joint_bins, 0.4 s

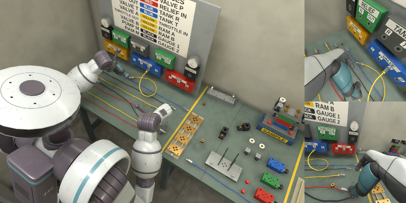R joints 23 12 -17 139 -4 -91 51, 572 -106 955, 27 31 -91, 91 -40 13, 41, tips 22 14 153, 22 97 155, 8 55 93. L joints 42 32 -17 114 27 -98 110, 714 246 931, 32 -56 -76, -34 -82 46, 37, tips 23 -20 141, 22 -99 148, 9 -55 92. Torso joints 499. Base. Camera -71 -464 2067, 50 32 -80, 56 -83 2

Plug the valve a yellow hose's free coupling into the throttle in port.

151 130 112 118 152 95 193 45 128 137 128 129 122 128 128 128 128 142 139 99 122 105 128 101 46 128 123 126 130 136 121 128 128 128 128 128 128 128
